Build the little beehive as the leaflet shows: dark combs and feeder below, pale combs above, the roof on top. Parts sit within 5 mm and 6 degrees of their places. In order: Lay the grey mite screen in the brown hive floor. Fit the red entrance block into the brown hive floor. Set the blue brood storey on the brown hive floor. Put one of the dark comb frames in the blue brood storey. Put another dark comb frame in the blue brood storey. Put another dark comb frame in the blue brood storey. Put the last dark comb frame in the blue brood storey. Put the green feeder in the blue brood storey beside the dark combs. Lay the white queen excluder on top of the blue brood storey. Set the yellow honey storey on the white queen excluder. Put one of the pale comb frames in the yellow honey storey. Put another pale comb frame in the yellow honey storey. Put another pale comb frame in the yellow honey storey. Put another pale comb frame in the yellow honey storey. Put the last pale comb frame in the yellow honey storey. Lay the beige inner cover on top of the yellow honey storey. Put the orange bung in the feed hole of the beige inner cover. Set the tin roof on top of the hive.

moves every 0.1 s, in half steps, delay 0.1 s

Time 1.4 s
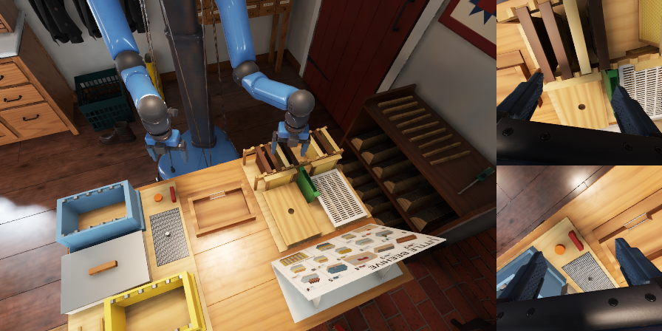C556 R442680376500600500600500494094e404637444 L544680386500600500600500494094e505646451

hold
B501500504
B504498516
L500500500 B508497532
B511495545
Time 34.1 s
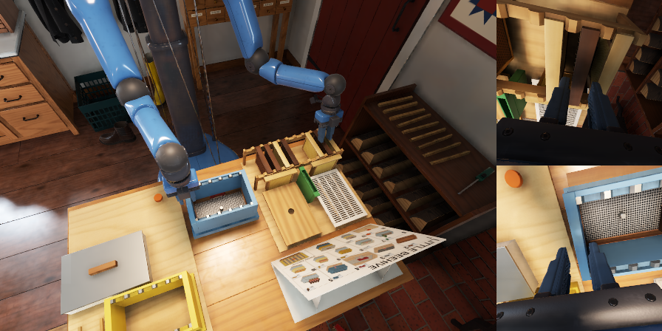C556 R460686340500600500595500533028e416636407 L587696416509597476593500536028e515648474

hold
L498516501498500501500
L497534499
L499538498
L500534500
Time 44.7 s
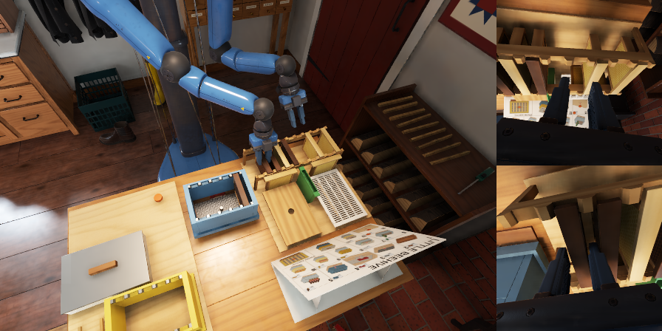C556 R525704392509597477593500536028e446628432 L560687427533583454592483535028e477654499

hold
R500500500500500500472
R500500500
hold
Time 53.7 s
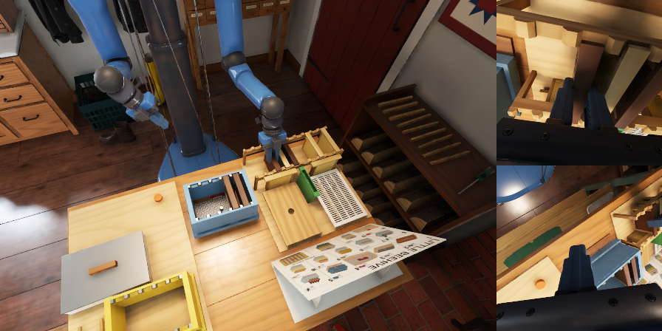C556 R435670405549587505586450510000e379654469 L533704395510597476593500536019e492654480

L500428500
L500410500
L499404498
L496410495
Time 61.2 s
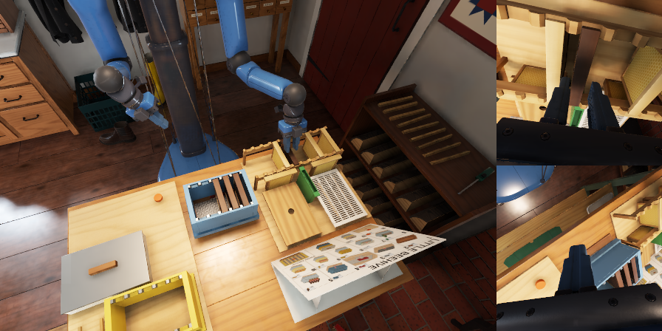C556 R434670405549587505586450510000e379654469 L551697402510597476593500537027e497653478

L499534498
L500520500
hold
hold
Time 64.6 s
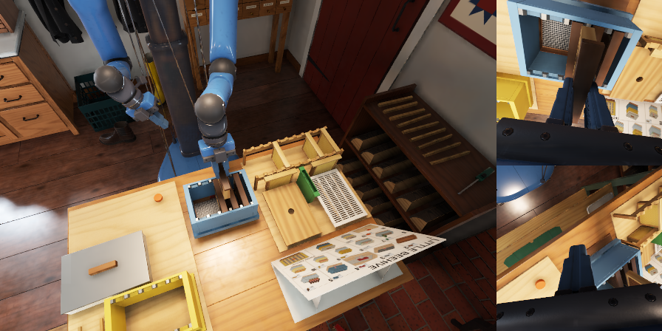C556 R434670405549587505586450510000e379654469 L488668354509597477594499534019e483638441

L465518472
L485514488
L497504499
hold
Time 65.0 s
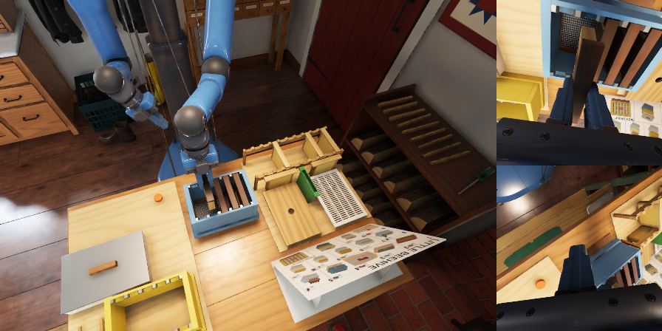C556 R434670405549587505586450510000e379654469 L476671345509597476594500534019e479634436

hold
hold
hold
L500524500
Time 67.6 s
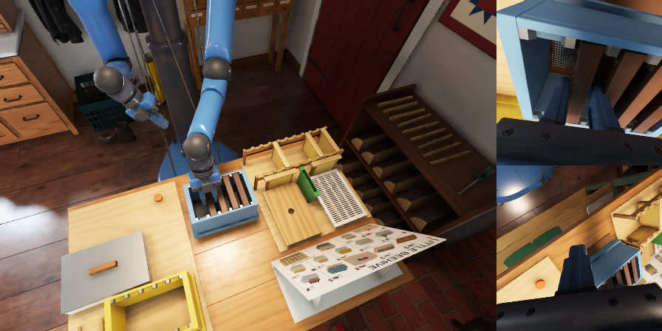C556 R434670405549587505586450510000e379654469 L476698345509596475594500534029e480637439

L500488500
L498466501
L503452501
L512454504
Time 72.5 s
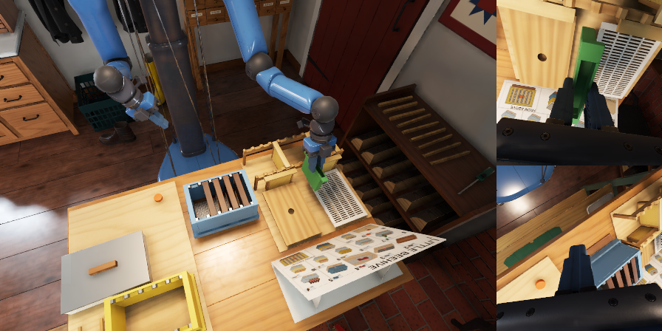C556 R434670405549587505586450510000e379654469 L567678370510597476593500537019e517637449

L443424482
L415452475500502500500
L399480472
L396498469
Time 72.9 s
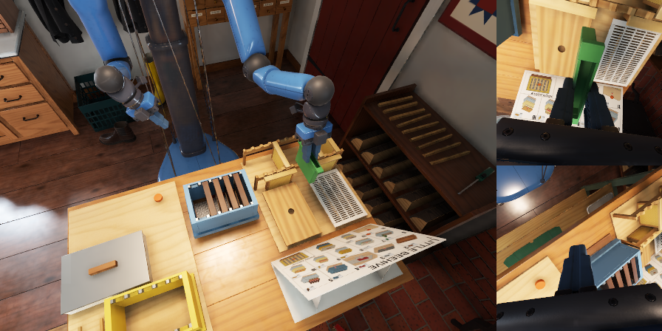C556 R435670405549587505586450510000e379654469 L555662366510597476593500536019e513636445

L396504469
L396506471
L394506470500502500500
L394506470
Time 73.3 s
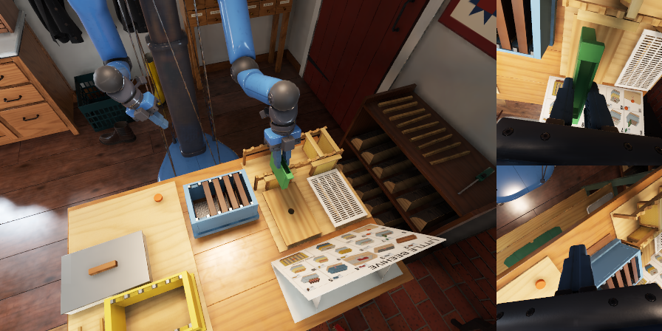C556 R434670405549587505586450510000e379654469 L531662360510597476593500536019e502638443

L394506470
L396506471501502502500
L396506471
L396506469
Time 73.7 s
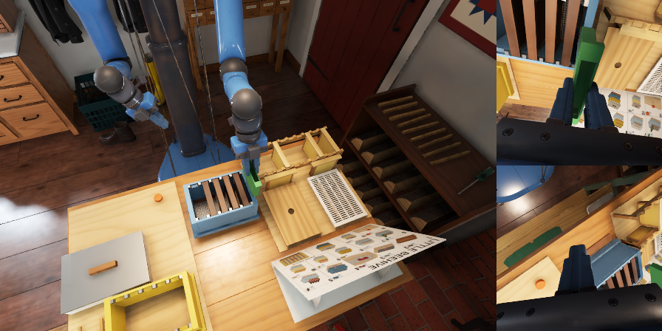C556 R434670405549587505586450510000e379654469 L508664353510597476594499535019e492638440

L396504469498502501500
L396506471
L396510471
L403514473500502500500
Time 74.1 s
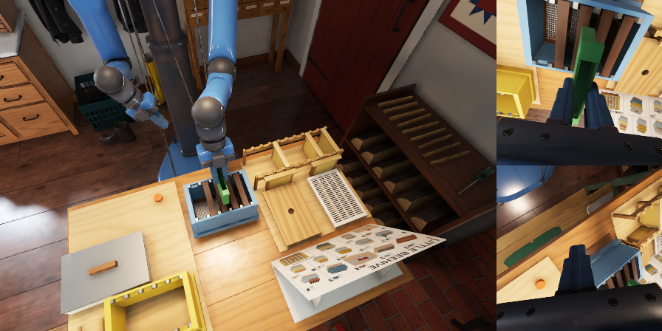C556 R435670405549587505586450510000e379654469 L484666347509597476594500534019e483635436

L427520479
L454526489
L480518497
hold
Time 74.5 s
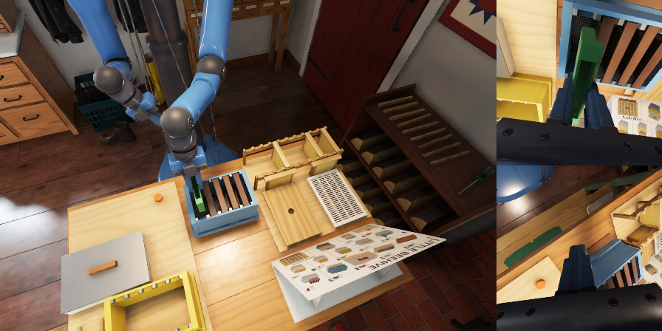C556 R434670405549587505586450510000e379654469 L467670342509597476594499534019e475631433

hold
hold
hold
hold
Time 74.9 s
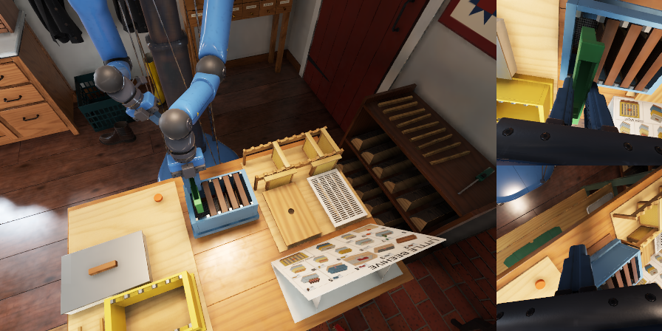C556 R435670405549587505586450510000e379654469 L467671342509597476594500533019e475632433

L502524499
L504552499498500501500
L504578499496500499500
L502590499
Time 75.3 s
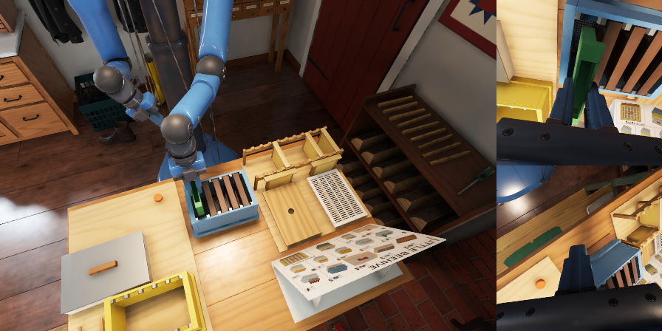C556 R434670405549587505586450510000e379654469 L467677342509597476594500533019e475632434

L500578500496500499500
L500558500
L500534500
L500514500
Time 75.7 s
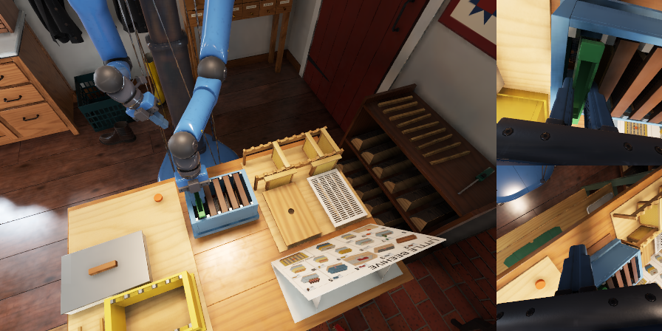C556 R434670405549587505586450510000e379654469 L468693342509596473594500534019e476634436

L499502503
L498500505
L498504505502500499500
L499508503503500501500
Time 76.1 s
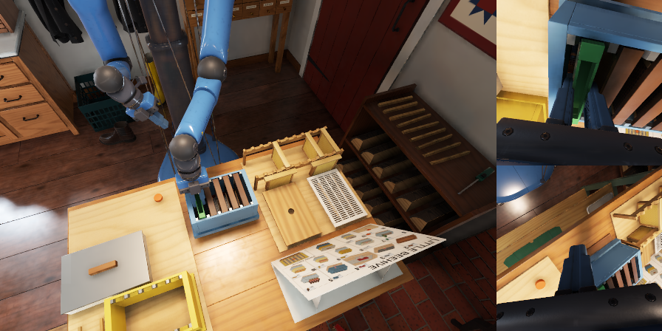C556 R434670405549587505586450510000e379654469 L467696342509596473594500533019e476635437

L500508500503500501500
L502506499504500501500
L501502497
L500500500
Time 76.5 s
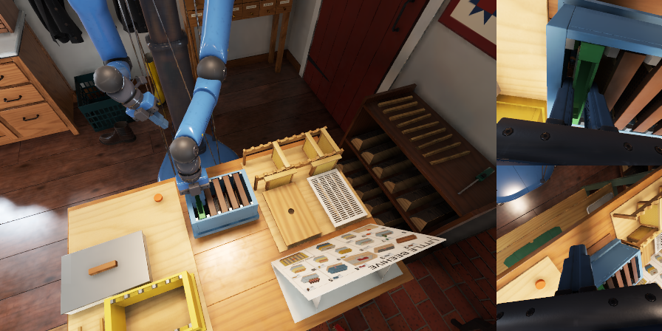C556 R434670405549587505586450510000e379654469 L467698342509597475594500533019e476633435

hold
hold
L500500500500500500510
L500500500500500500505
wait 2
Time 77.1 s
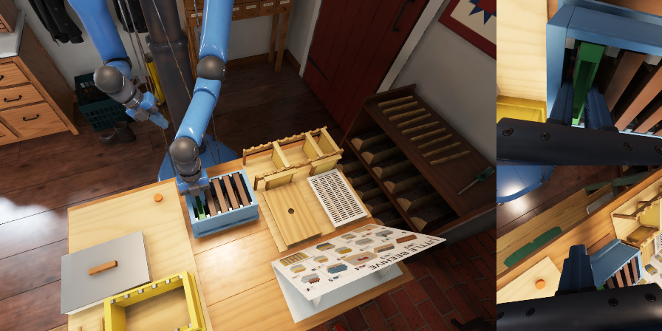C556 R434670405549587505586450510000e379654469 L467698342509597476594500533019e476633435

hold
hold
L500496500
L501476502
L503456501
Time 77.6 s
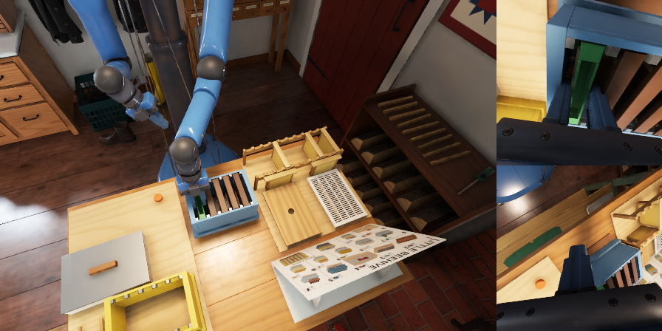C556 R434670405549587505586450510000e379654469 L467698342509597476594500533024e476633435

L511450500
L522452503502502499500
L551458507504504499500
L578464511508504497476
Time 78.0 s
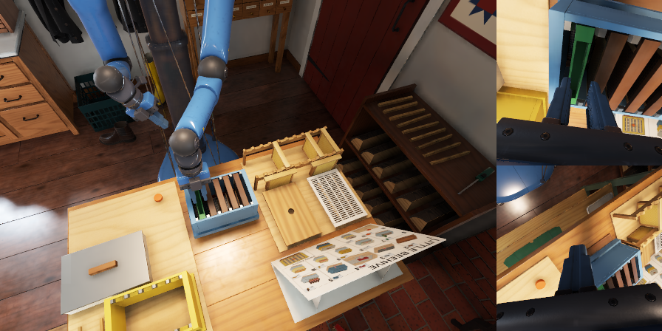C556 R434670405550587505586450510000e379654469 L469689342509597476594500533024e477634435

L594472513509506497500
L600474513509506497500
L603476514509506497500
L602476513509506497500
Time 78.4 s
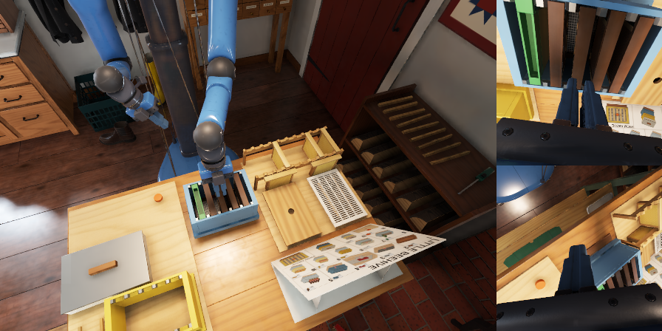C556 R434670405550587505586450510000e379654469 L490681345510598481596496529003e485634435

L600478513509506497500
L600478513509506495500
L602476513509506495500
L601476515511504496500
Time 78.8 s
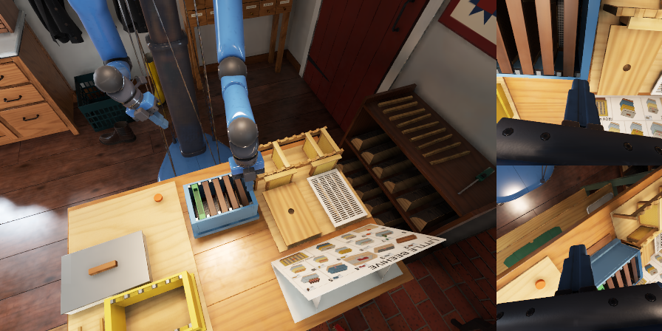C556 R434670405550587505586450510000e379654469 L512676348512599487597492523000e494631433

L603476514509504497500
L603476514509506497500
L600476513509506495500
L600476513509506495500
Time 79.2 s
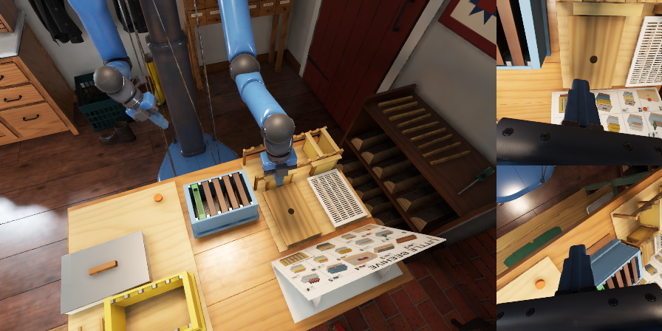C556 R434670405549587505586450510000e379654469 L535671351513599495598488518000e505626429

L600480513509506497500
L596486513509506497500
L572502511505504496500
L544514505503502497500
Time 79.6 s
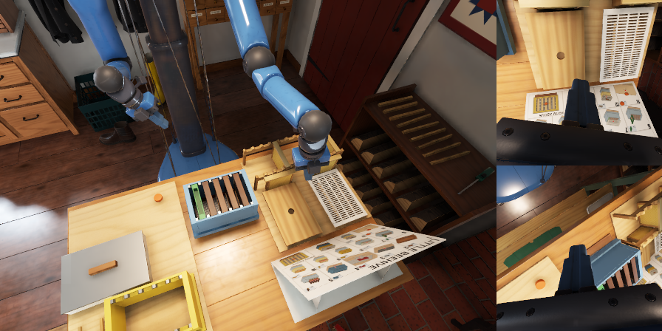C556 R434670405549587505586450510000e379654469 L558667353516599501598484513000e516616425

L520510503
hold
hold
hold
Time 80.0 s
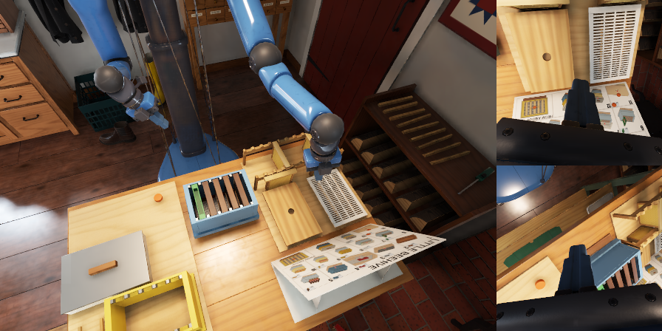C556 R435670405549587505586450510000e379654469 L564669354517598502598483512000e519614425

L500500500 B500500501
B504502507
B511506517
B518511528
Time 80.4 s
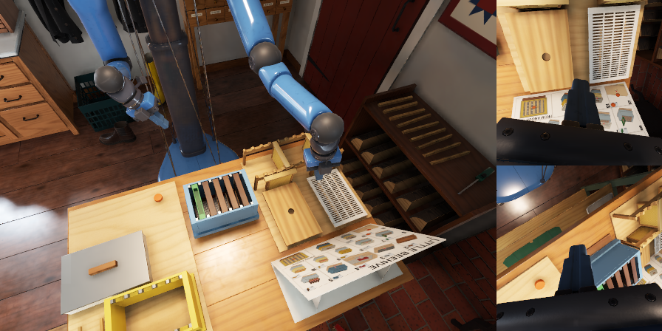C556 R435670405550587506586450511000e380654468 L565668355518598502598482512000e520614425

B523514536
B527517543
B529518546
B528517544
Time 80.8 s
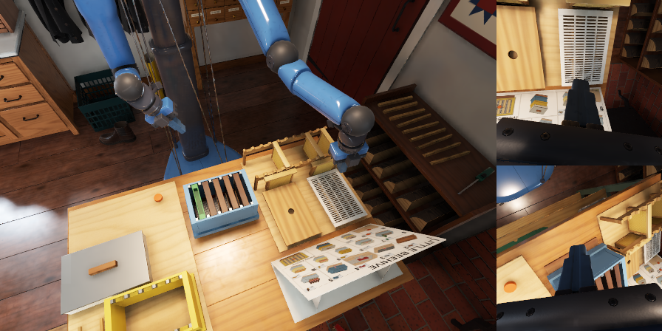C556 R454670399549587511584450520000e392654457 L588668364517598504596482523000e536614429

B525514539
B520512532
B513508522
B506504511
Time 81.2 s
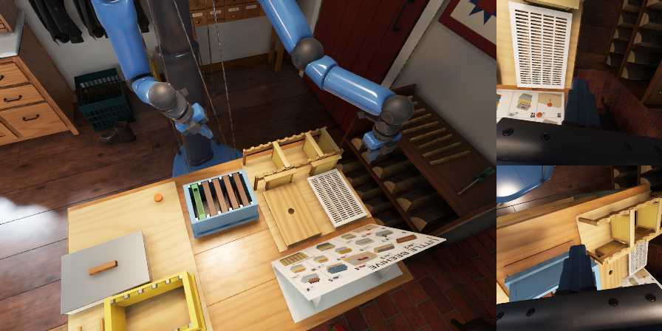C556 R477670395547587517582450530000e407654445 L614669376516599506592483534000e553614435

hold
hold
hold
hold
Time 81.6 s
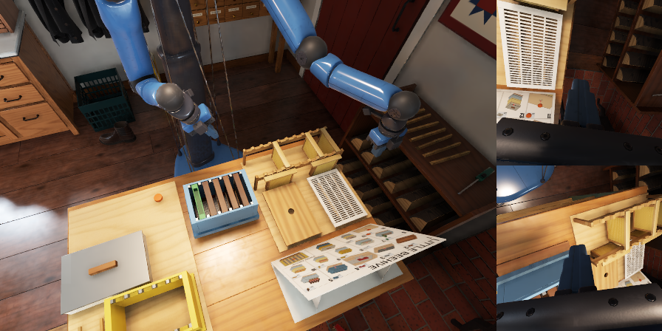C556 R480670396546587518581450532000e410654443 L618669379516598506592483536000e556614436

hold
hold
hold
hold
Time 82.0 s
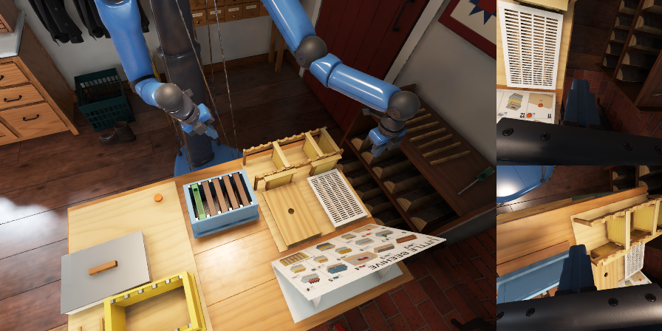C556 R479670395546587518581450532000e410654443 L617669379516598507592482536000e556614436

hold
R498502501 L498500501
R500508500e500510500 L500508500e500510500
R502520499e500522500 L502522499e500522500
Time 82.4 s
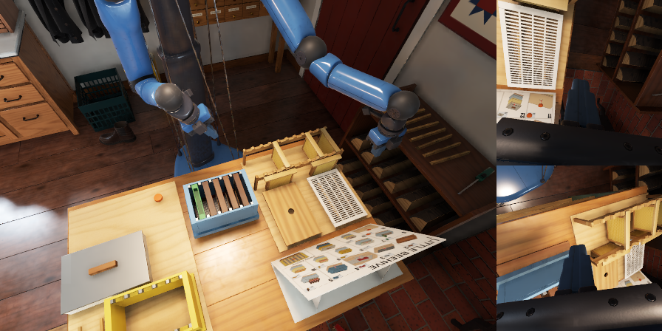C556 R479670396547587518581450532000e409654443 L617668379516598507592482536000e556614436

R502532499e502534499 L502534499e500534500
R500542500e498540501 L500542500e500540500
R498550501e497540503 L498550501e500542500
R498548501e497540503 L498548501e500540500
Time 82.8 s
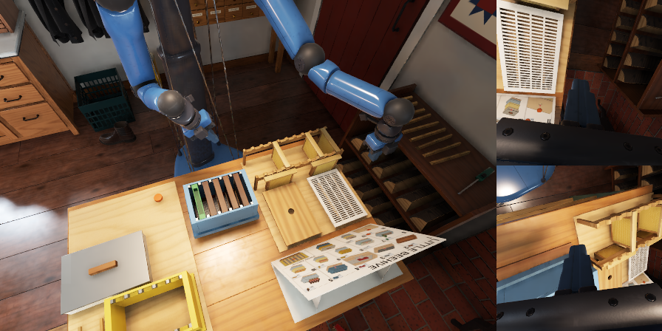C556 R479677395546587518581450532000e409660444 L617676379516598507592483536000e556620436

R500542500e498540501 L500540500e500540500
R500540500e500540500 L500538500e500540500
R500540500e500540500 L500540500e500540500
R500540500e500540500 L500540500e500540500
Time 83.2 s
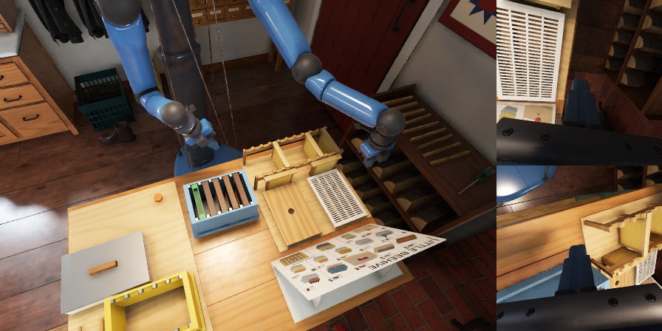C556 R479687395547587518581450532000e409669444 L617686379516598506592482536000e556629436

R500538500e500540500 L500538500e500540500
R500538500e500540500 L500538500e500540500
R500538500e500540500 L500538500e500540500
R500536500e500540500 L501536502e500540500
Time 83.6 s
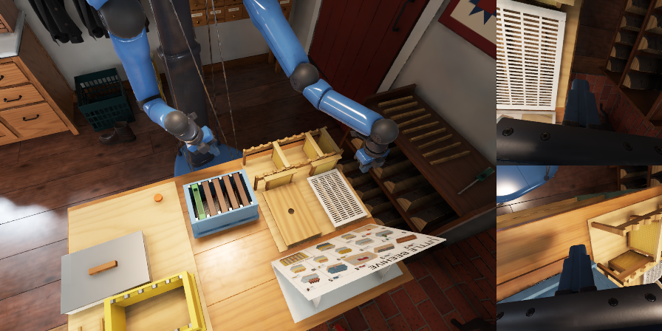C556 R479696395547587518581450532000e409678444 L617695379516598507592482536000e556638436

R500536500e500540500 L501536502e500540500
R500538500e500540500 L498540501e500540500
R500540500e500540500 L498540501e500540500
R500536500e500540500 L500534500e500540500
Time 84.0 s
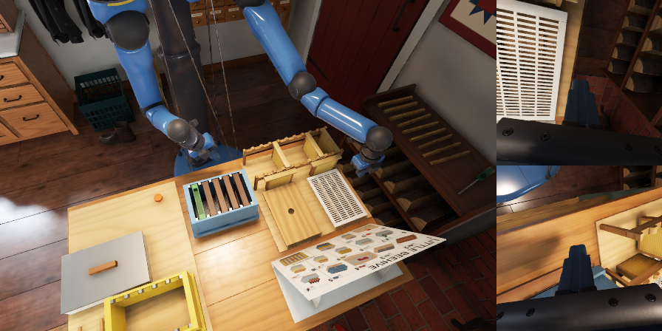C556 R479705395547587518581450532000e409687444 L617704379516598507592483536000e556647436

R499526503e502542495 L500526500e500540500
R501514502e502528495 L500514500e500526500
R500504500
hold
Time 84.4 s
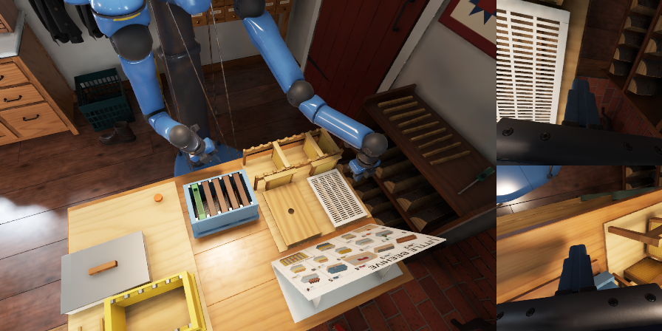C556 R479711396547587518581450532000e410695443 L617710379516598507592483536000e556655436

hold
hold
hold
R523488498496498495500 L497514499
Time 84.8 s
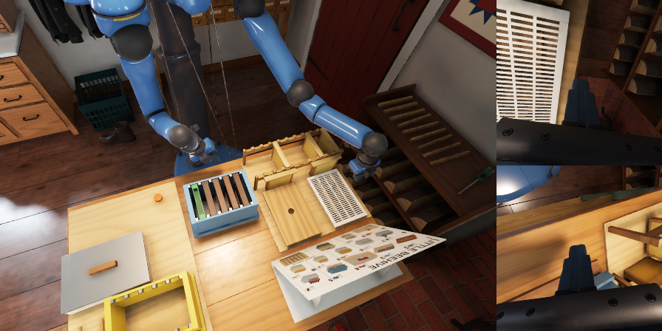C556 R479711396547587518581450532000e410695443 L617710379516598507592482536000e556655436

R549476495492494488500 L494526500
R571462492487490481500 L494528500
R588454492486490478500 L497526499
R599450492487490475500 L500516500
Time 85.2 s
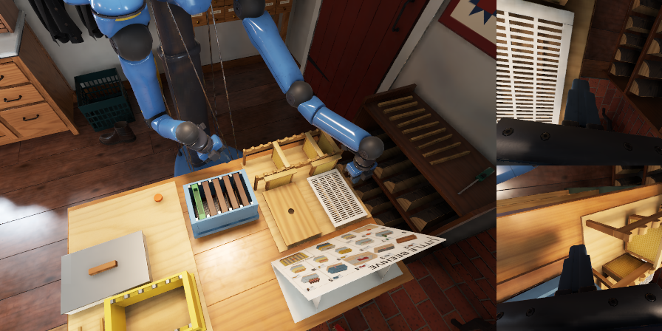C556 R491705394554583514573445540000e412696438 L616715379516598507592482536000e555656436

R601448492489490474500
R600450490489494474500
R600452490491496474500
R603454485493498475500 L498500501
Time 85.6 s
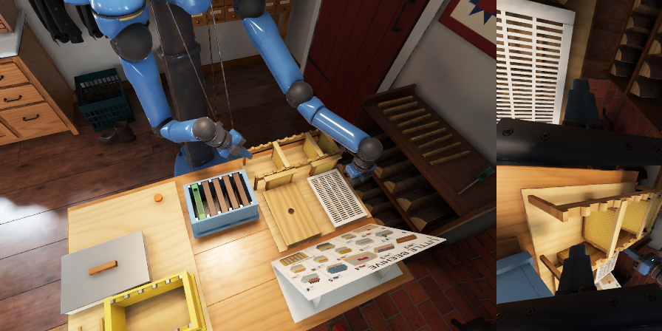C556 R514694392568573510560437549000e421696428 L616716379516598507592482536000e555656436

R603458480495500479500
R601466473495502480500
R601472466496502482500
R597482457497504486500
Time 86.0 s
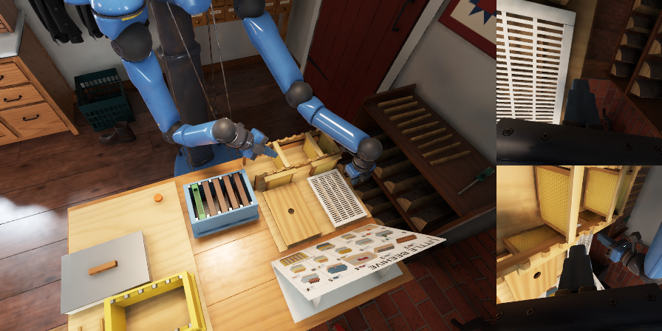C556 R537685387578562508549430552000e434695420 L616716379516598507592482536000e555656436

R595492449499508492500
R590504443501510496500 L500500500
R586516438503510501500
R579530436505510507500
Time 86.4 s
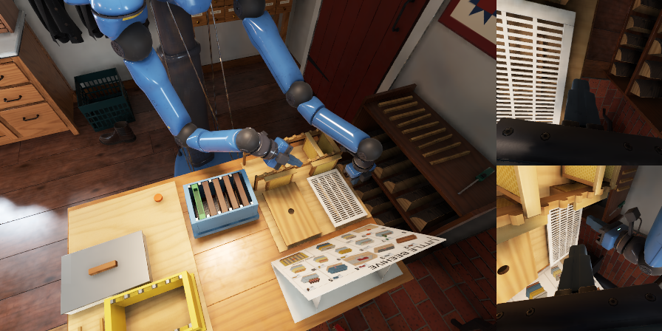C556 R558685376582558504548428550000e448690412 L616716379516598507592482536000e555656436

R570544435507510513500
R559562439509508520500
R547572447511508526500
R530576466515506531500
